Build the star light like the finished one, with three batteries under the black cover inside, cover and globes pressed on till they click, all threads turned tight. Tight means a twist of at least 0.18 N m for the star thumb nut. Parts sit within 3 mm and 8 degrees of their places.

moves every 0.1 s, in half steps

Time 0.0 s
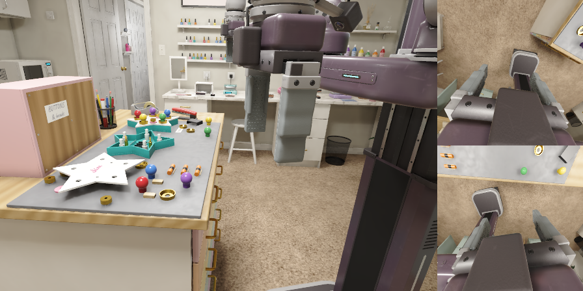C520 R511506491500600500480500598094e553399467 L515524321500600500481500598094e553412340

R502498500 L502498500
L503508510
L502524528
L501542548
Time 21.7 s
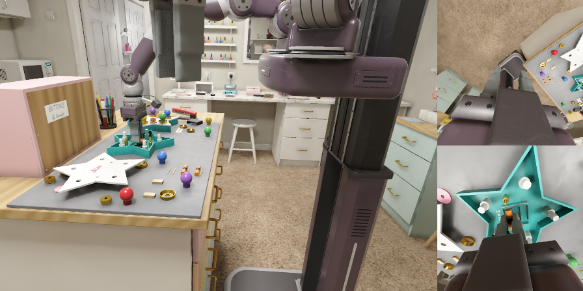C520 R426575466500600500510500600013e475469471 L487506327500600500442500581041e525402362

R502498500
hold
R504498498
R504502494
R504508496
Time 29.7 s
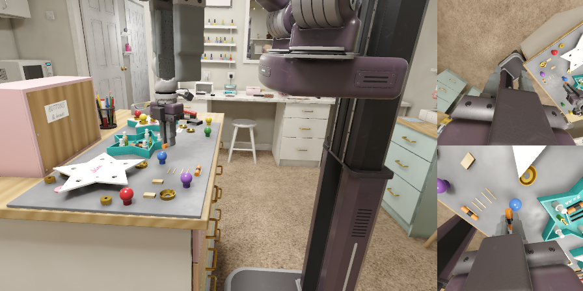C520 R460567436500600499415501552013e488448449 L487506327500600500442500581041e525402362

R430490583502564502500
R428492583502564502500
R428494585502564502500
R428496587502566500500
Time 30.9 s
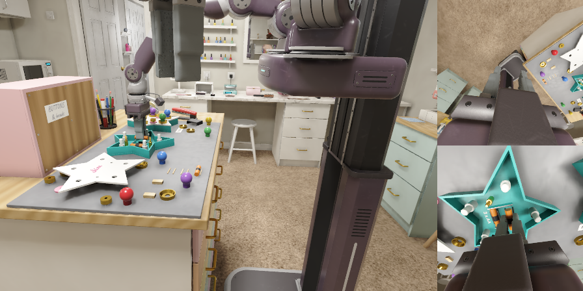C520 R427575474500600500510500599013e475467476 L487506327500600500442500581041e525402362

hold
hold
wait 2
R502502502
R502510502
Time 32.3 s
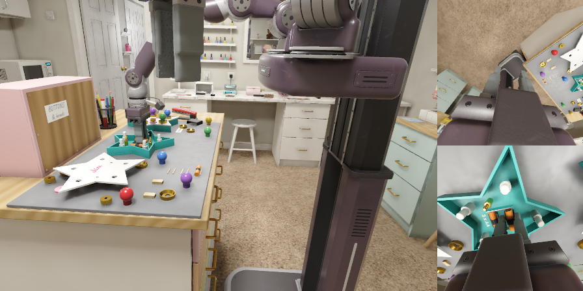C520 R427578473500600500510500599020e475471476 L487506327500600500442500581041e525403362

hold
hold
hold
hold
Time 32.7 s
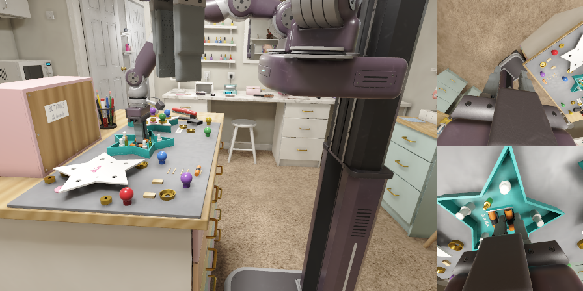C520 R427578474500600500510500599020e475470476 L487506327500600500442500581041e525402362

R502486500
R502474500
R502478500
hold
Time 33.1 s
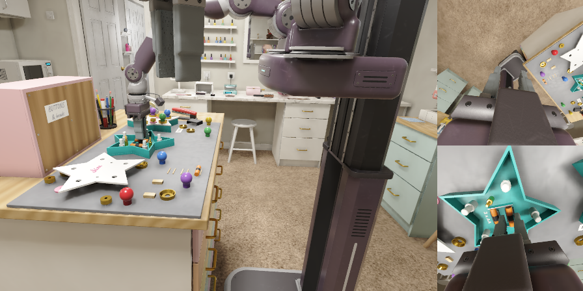C520 R427575473500600500510500599020e475467476 L487506327500600500442500581041e525402362

hold
R502500502500500500480
hold
hold
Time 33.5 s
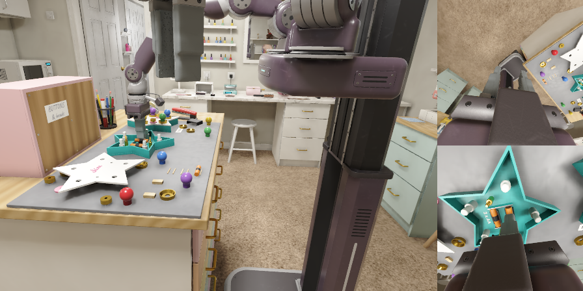C520 R427575474500600500510500599000e475467476 L487506327500600500442500581041e525402362

hold
hold
R502510500
R502520500
R502524502
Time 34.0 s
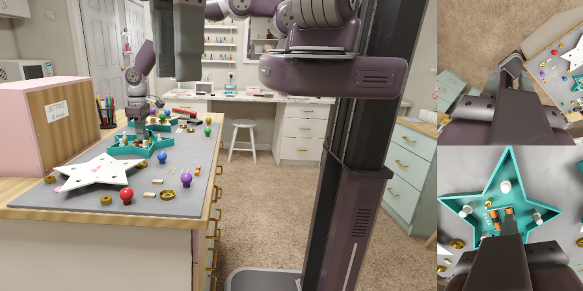C520 R427577473500600500510500599000e475469476 L488506327500600500442500581041e525402362

R504526502
R504520502
hold
R504510502
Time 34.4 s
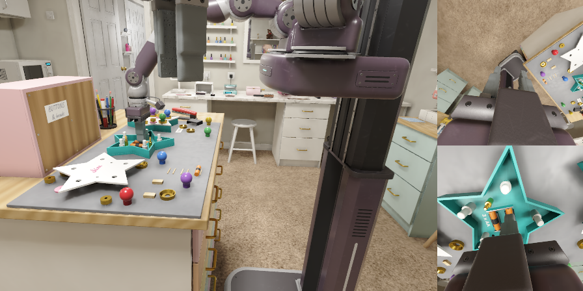C520 R427578473499600500510500599000e475471476 L488506327500600500442500581041e525402362

R504502502
R504500502
hold
hold
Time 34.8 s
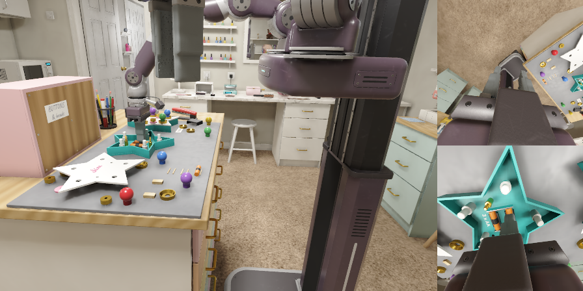C520 R427578473500600500510500599000e475470476 L487506327500600500442500581041e525403362

hold
R510472497500494500500
R519444487500484500510
R537440465500464500507
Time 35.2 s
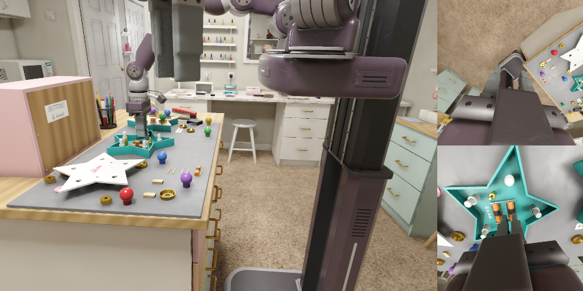C520 R429572472499600500505500600010e476464475 L487506327500600500442500581041e525402362

R560458442500446500500
R575478429500438498506
R582490424498436498509e518456447 Le498502500
R584500424498436498500
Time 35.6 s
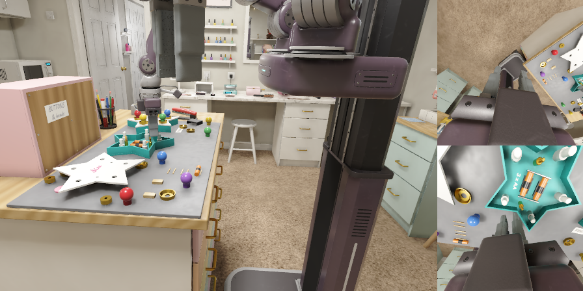C520 R445567456500600500458500591013e480451465 L488506327500600500442500581041e525403362

R586504422498434500504
R586506422500436500500
R586506422500436498504
R584510422498436498500
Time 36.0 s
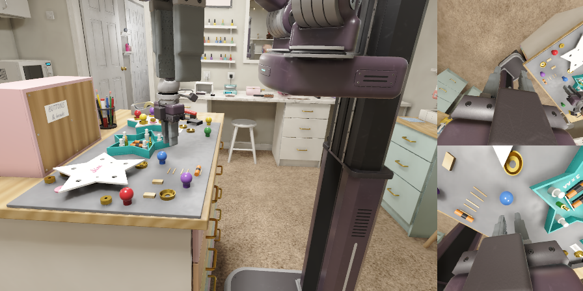C520 R461568442499600501425499566021e486447452 L487506327500600500442500581041e525403362

R584514422498434498504
R584522424498434500500
R579526430498438500500
R569524439498446500500
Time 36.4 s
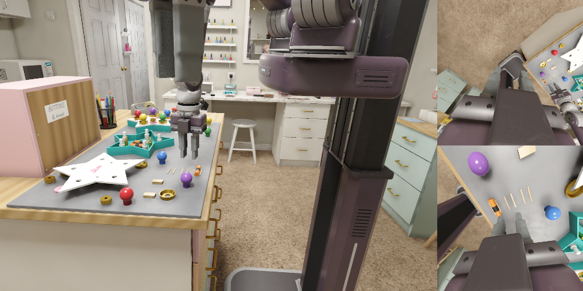C520 R480574424499600500402499520025e494449437 L487506327500600500442500581041e525403362

R553520454498458498500
R530512472498476498500
R511502491498492500503
hold
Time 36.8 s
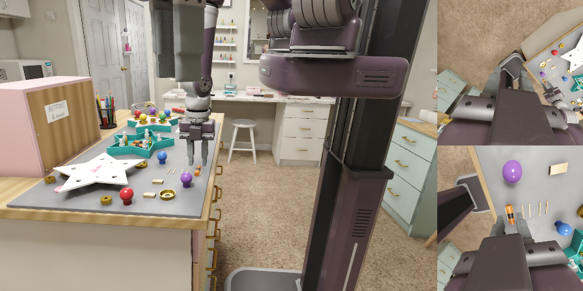C520 R485576419500600500400500506028e498451431 L487506327500600500442500581041e525403362

hold
hold
hold
R502516500
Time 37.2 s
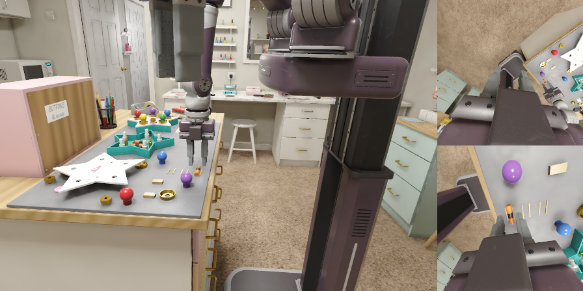C520 R485576419500600499400500506028e498451431 L487506327500600500442500581041e525403362

R502532500
R502528502
R502514502
hold
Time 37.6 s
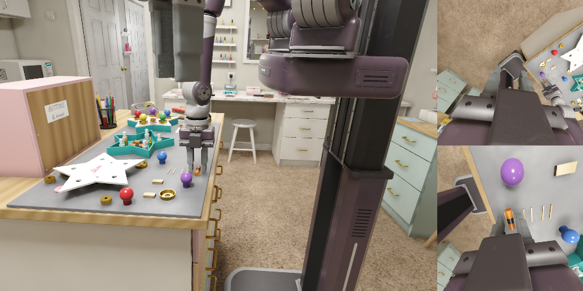C520 R485581419500600499400500506028e497456431 L487506327500600500442500581041e525403362

R502500502
R502500502500500500480
hold
R502498502
hold
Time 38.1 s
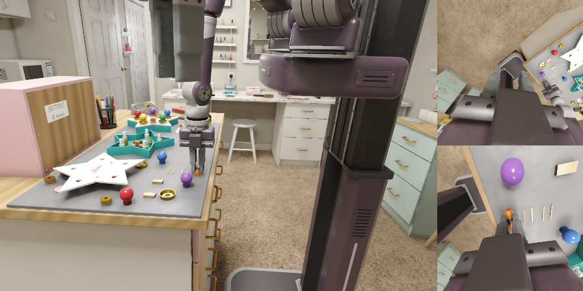C520 R485581419500600500400500506013e497457431 L487506327500600500442500581041e525403362

hold
R502498502500500500495
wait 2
R495476508500504500500
R485452517500512500500
R463448535500530500500
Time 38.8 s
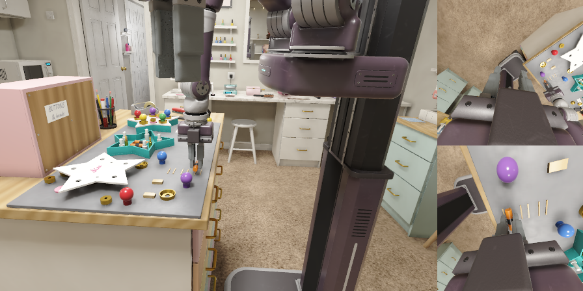C520 R483577420500600499400500510013e497452433 L487506327500600500442500581041e525403362

R442456554502548500500
R429464563502556500500
R427470565502558502500
R425478567502558502500
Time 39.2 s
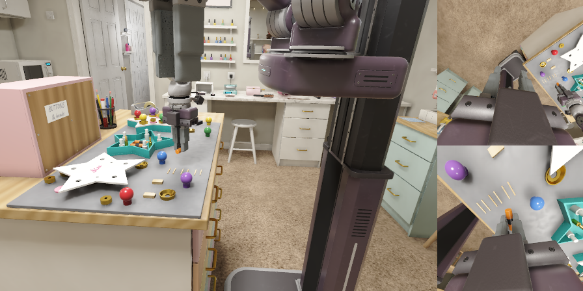C520 R469569432500600500411500546013e490446445 L487506327500600500442500581041e525403362

R425486567500556502500
R425490569500556500500
R423490571502558500500
R425494569502556500500
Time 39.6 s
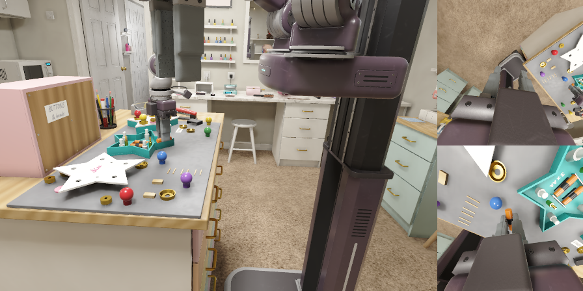C520 R455566445501600499434501575013e484448457 L487506327500600500442500581041e525403362

R425496569502556502500
R423496569502556502500
R425500569502556502500
R431514563500558502500
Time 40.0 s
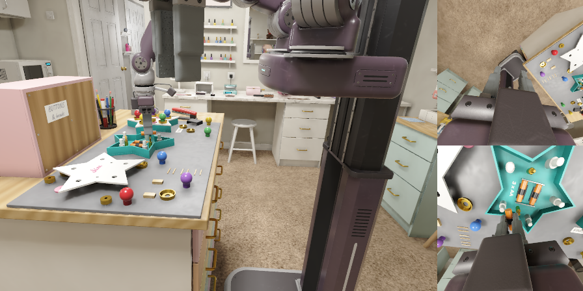C520 R438566459501600500469500595013e478454467 L487506327500600500442500581041e525403362

R442528554500556502500
R461540535502546502500
R480544521502532502500
R493530510500516502500
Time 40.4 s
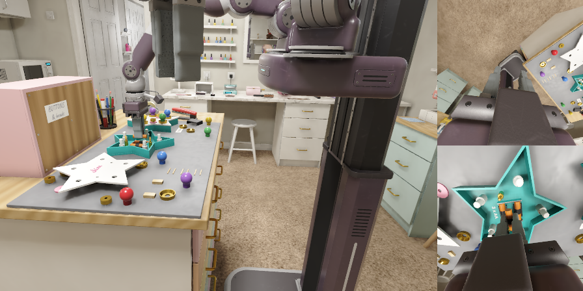C520 R427572468501600500506500600013e475466473 L487506327500600500442500581041e525403362

R500512502500506502500
hold
hold
R502506500
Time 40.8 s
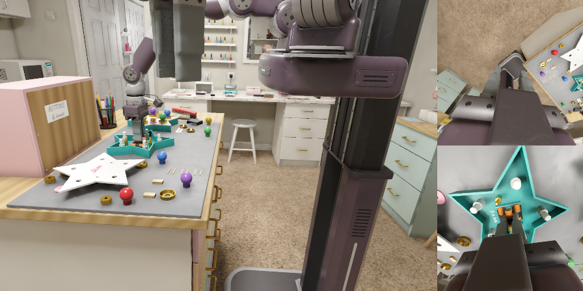C520 R427575469500600500510500599013e475468473 L487506327500600500442500581041e525403362

R502514500
R502514502
R502506502
hold
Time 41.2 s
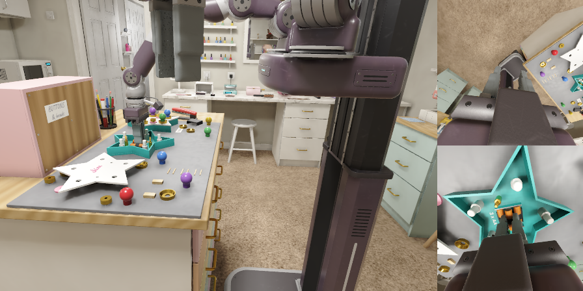C520 R427577469500600500510500599013e475470473 L487506327500600500442500581041e525403362

R502500500500500500510
R502500500500500500507
hold
hold
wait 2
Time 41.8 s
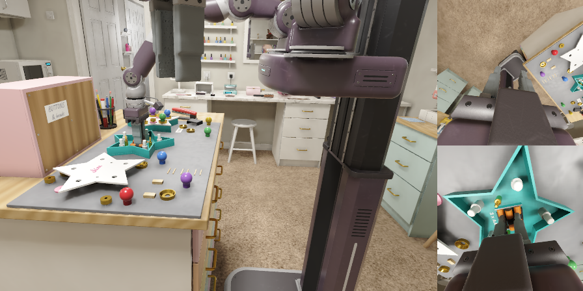C520 R427578469500600500510500599020e475470473 L487506327500600500442500581041e525403362

R502488502
R502478502
R502482502
hold
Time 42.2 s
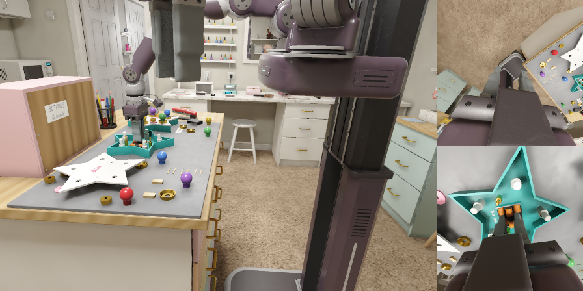C520 R427575469500600500510500599020e475467473 L487506327500600500442500581041e525403362

hold
R502498500500500500480
hold
hold
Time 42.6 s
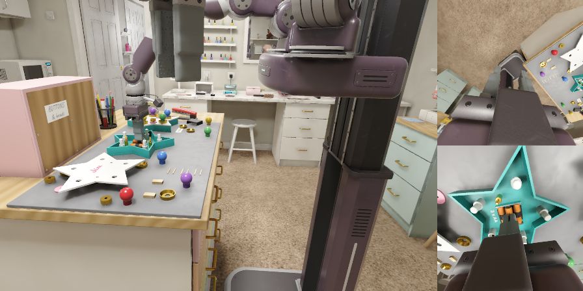C520 R427575469500600500510500599002e475467473 L487506327500600500442500581041e525403362

R502498502
R502500502
R502510502
R502520502
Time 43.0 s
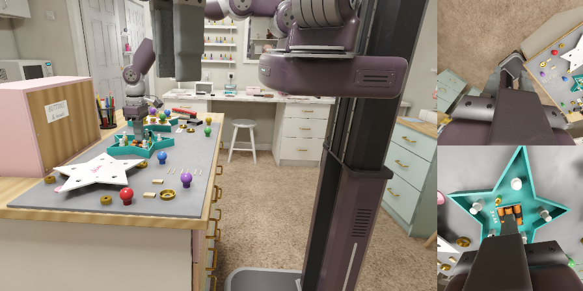C520 R427576469500600500510500599000e475468473 L488506327500600500442500581041e525403362

R504526500
R504530500
R504526502
hold
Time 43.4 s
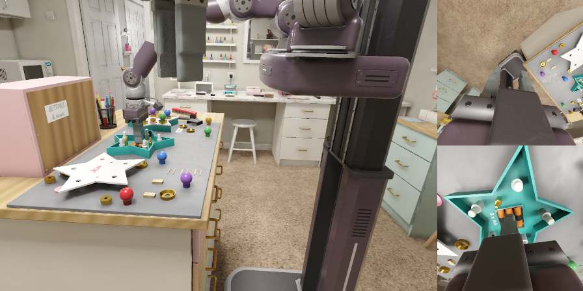C520 R426578469499600500510500599000e475471473 L488506327500600500442500581041e525403362

R504510502
R504502502
R504500502
hold
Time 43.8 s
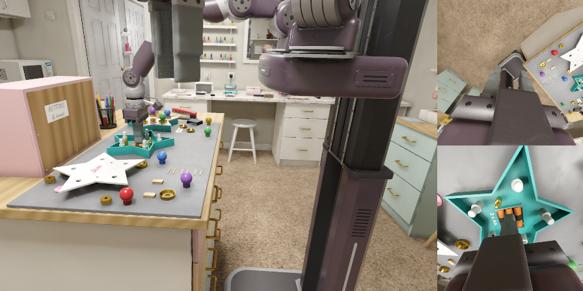C520 R426578469500600500510500599000e475470473 L487507327500600500442500581041e525403362

hold
R506474504500498500500
R509448511500492500510
R519438537500482500500
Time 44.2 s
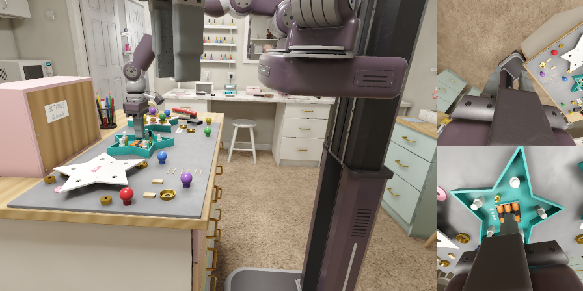C520 R428571471500600500506500600010e475465473 L487506327500600500442500581041e525403362

R535448569500472500519
R544462587498466500500
R549472596498464498509
R551476600500464498500
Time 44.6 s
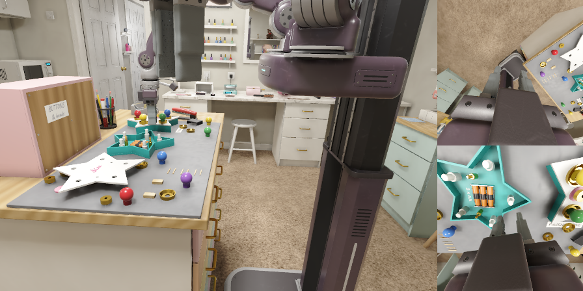C520 R435564486499600499485501599028e479452484 L487506327500600500442500581041e525403362

R549476600502466498508
R549476600502464498500
R551480600500464500509
R551488598500466500500
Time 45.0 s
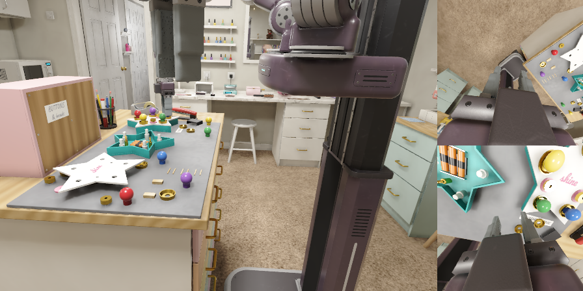C520 R447559510499600499457500590045e484445498 L487506327500600500442500581041e525403362

R553496600500464498509
R551502600502464498500
R551508600502464500508
R551520598500464500500
